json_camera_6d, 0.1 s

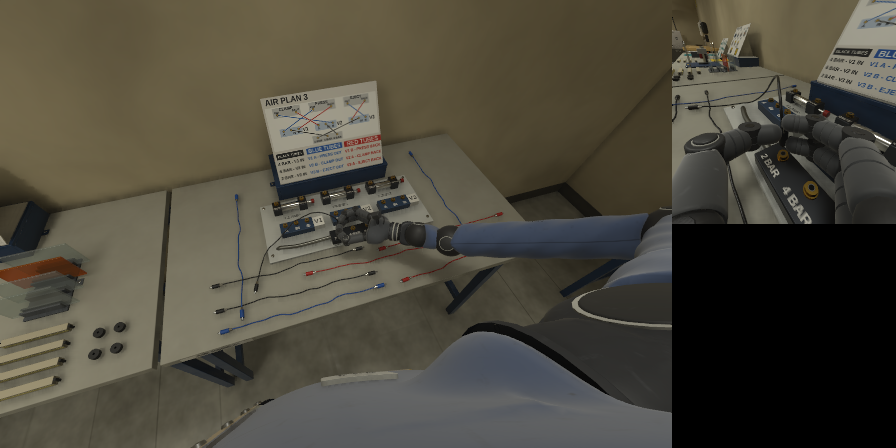R 8 0 941, -92 -13 36, 33 -75 58, 2, tips 0 -14 160, 15 7 160, -15 13 162. Base. Head -16 53. Camera 828, 0 -60 -80
{"arm": {"position": [0.008, 0.000, 0.941], "rotation": [-0.198, -0.649, -0.734, 0.326, -0.750, 0.575], "gripper": 0.002, "thumb": [0.000, -0.014, 0.160], "index": [0.015, 0.007, 0.160], "middle": [-0.015, 0.013, 0.162]}, "base": [0.000, 0.000, 0.000], "head": [-0.287, 0.929]}

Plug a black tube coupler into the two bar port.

{"arm": {"position": [0.008, 0.001, 0.943], "rotation": [-0.257, -0.670, -0.696, 0.332, -0.738, 0.588], "gripper": 0.000, "thumb": [0.000, -0.002, 0.153], "index": [0.015, 0.000, 0.156], "middle": [-0.015, 0.000, 0.155]}, "base": [0.000, 0.000, 0.000], "head": [-0.286, 0.929]}
